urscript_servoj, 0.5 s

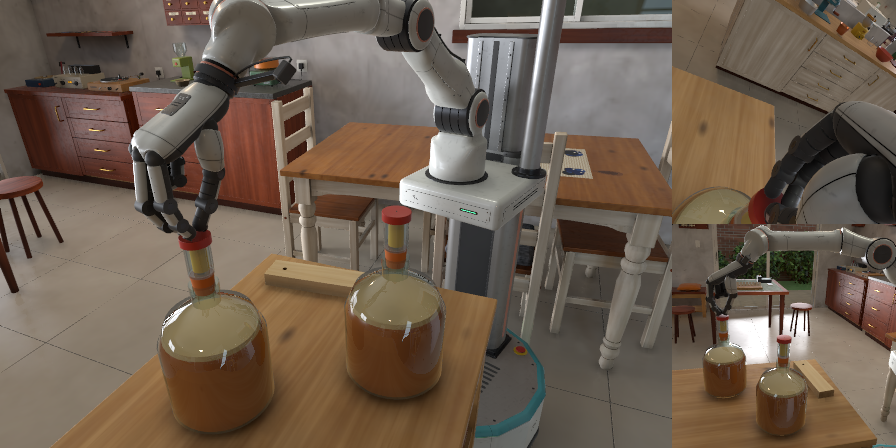R joints 0 45 48 -20 59 -8, 888 15 1141, 1 1 -100, 100 -9 1, 2, tips 22 56 174, 33 80 177, 9 80 176, -14 58 88, -30 57 80. Torso joints 563. Base. Camera 1199 583 1426, -66 -61 -43, -66 75 -4
servoj([-0.0047, 0.7771, 0.8316, -0.3417, 1.0225, -0.1478])
rq_move(251)
set_thumb([0.022, 0.056, 0.174])
set_index([0.033, 0.080, 0.177])
set_middle([0.009, 0.080, 0.176])
set_ring([-0.014, 0.058, 0.088])
set_little([-0.030, 0.057, 0.080])
set_torso([0.563])
set_base([0.000, 0.000, 0.0000])

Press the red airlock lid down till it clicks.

servoj([-0.0073, 0.7825, 0.8020, -0.3605, 1.0604, -0.1591])
rq_move(231)
set_thumb([0.021, 0.049, 0.176])
set_index([0.034, 0.083, 0.178])
set_middle([0.009, 0.084, 0.177])
set_ring([-0.014, 0.058, 0.092])
set_little([-0.031, 0.057, 0.082])
